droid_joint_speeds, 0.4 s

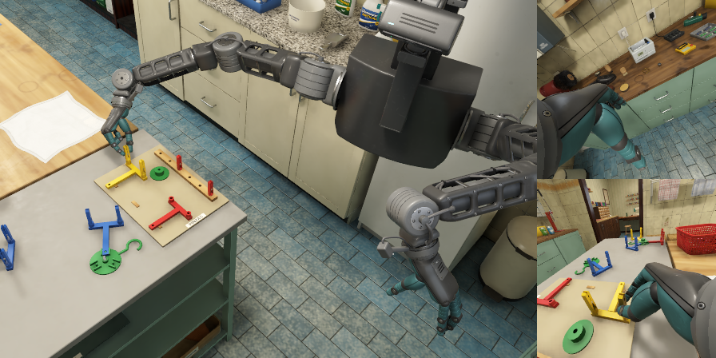R joints 115 111 -128 58 147 -63 -39, 302 -750 73, 24 59 -77, 93 -36 2, 3, tips 17 35 124, 16 60 126, 7 45 63, -10 43 56. L joints 128 24 -121 85 97 -98 127, 590 191 316, 5 -9 -99, -24 -97 7, 96, tips 15 12 123, 21 -106 124, 4 -106 125, -13 -107 122. Torso joints 358. Base. Camera 1172 71 1149, -65 -25 -72, -43 90 8

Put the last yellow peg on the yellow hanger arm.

[-0.17, 0.05, 0.33, 0.12, -0.14, -0.06, 0.17, 0.82, -0.003, -0.026, 0.001, -0.003, 0.024, 0.001, 0.000, -0.003, 0.013, 0.000, -0.007, 0.018, 0.00, 0.00, 0.00, 0.00, 0.00, 0.00, 0.00, 0.00, 0.000, 0.000, 0.000, 0.000, 0.000, 0.000, 0.000, 0.000, 0.000, 0.000, 0.000, 0.000, 0.001, 0.000, 0.000, 0.000]
